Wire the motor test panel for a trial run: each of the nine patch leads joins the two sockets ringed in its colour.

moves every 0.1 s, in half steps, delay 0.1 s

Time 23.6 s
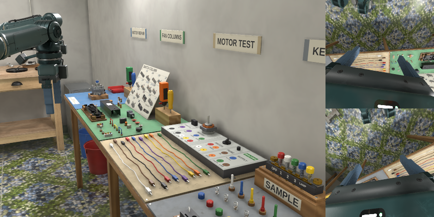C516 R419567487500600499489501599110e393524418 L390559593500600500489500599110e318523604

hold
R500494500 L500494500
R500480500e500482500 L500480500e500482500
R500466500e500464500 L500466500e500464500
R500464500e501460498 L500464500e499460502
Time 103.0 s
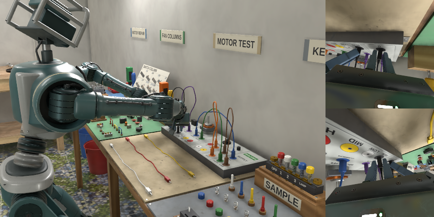C516 R517634630508570571401501510022e497576520 L510633647571570505493500600022e406569670

R499504497 L498502499
R494488486 L486486497
R489470469498500499500 L469468495501500503500
R485462447492498498500 L455462492504506509500
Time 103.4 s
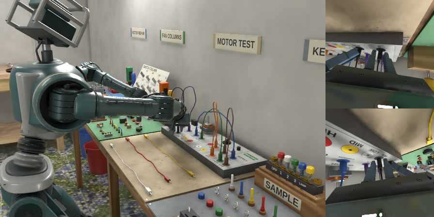C516 R516633629507571570401500510022e498576519 L509632647571571505493500600022e404568670

R481466424481494497500 L445468489511512517500
R485482408468492497500 L448482488519518528500
R490496400458490494500e508446464 L453494486523524537500e502480501
R490502386454488494500e505444462 L451500485523526542500e522464493
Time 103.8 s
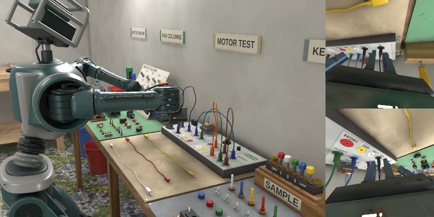C516 R513627613507579560400504506022e502565507 L497626645561579505502492600022e399562672

R488502374454488494500e504448454 L445502484523526542500
R487500366455488494500 L442498481524526540500
R486502364455488494500 L441500480522524539500
R489502363456488493500e496460448 L441500482523524537500
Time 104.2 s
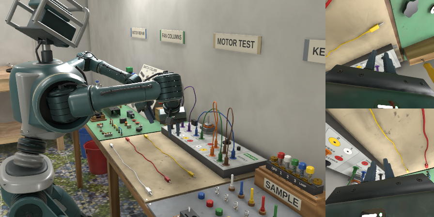C516 R510627587508595532401510496022e503554497 L485625641536593511527479594022e403555670

R492502362458490494500e493462449 L443502483523524537500
R495502364455490494500e492470455 L446502483522524539500
R497504365454488494500e492476464 L448502484523526542500
R497504374452488493500e493478476 L449502484525528543500
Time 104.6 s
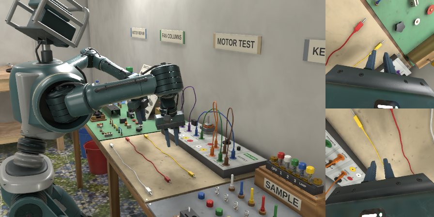C516 R508627553512599497402511483022e501545483 L471626636508597525554475580022e412549666

R495506386452488493500e493480492 L452504484526526541500
R491508407453488495500 L457508486524526540500
R487508427454488494500 L462510487522526539500
R485510451458490494500 L470510489521522536500
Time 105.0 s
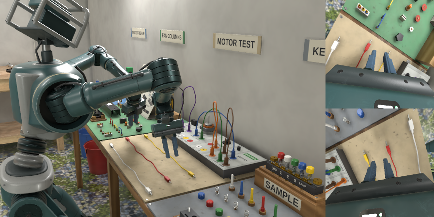C516 R506628530519592465405508470022e500542484 L461627633486589543576482562022e424547659

R484512471463492494500 L478512491519520533500
R487512486469492495500 L483512493515518528500
R489512494472492497500 L488512496513514523500
R492512498479494498500 L495512497513512518500
